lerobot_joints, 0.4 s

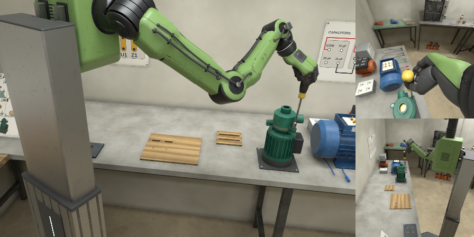R joints 35 36 86 -95 94, 603 -497 383, 49 2 -87, -11 -99 -9, 14, tips 14 31 123, 23 66 125, 6 54 123, -10 40 59. Torso joints 923. Base. Camera -530 -760 767, 72 52 -46, 60 -80 2
{"j1.pos": 34.8, "j2.pos": 35.7, "j3.pos": 86.0, "j4.pos": -95.1, "j5.pos": 93.6, "grip.pos": 15, "thumb_x.pos": 14.2, "thumb_y.pos": 31.4, "thumb_z.pos": 123.3, "index_x.pos": 23.5, "index_y.pos": 66.4, "index_z.pos": 125.4, "middle_x.pos": 5.5, "middle_y.pos": 54.2, "middle_z.pos": 122.6, "ring_x.pos": -9.9, "ring_y.pos": 40.3, "ring_z.pos": 58.9, "t1.pos": 923.5, "forward.pos": 0.0, "left.pos": 0.0, "turn_left.pos": 0.0}

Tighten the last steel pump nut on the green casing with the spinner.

{"j1.pos": 28.9, "j2.pos": 37.2, "j3.pos": 91.5, "j4.pos": -89.5, "j5.pos": 103.5, "grip.pos": 0, "thumb_x.pos": 17.0, "thumb_y.pos": 43.6, "thumb_z.pos": 120.1, "index_x.pos": 22.1, "index_y.pos": 56.0, "index_z.pos": 122.5, "middle_x.pos": 5.5, "middle_y.pos": 50.0, "middle_z.pos": 122.4, "ring_x.pos": -9.9, "ring_y.pos": 41.3, "ring_z.pos": 56.9, "t1.pos": 923.5, "forward.pos": 0.0, "left.pos": 0.0, "turn_left.pos": 0.0}
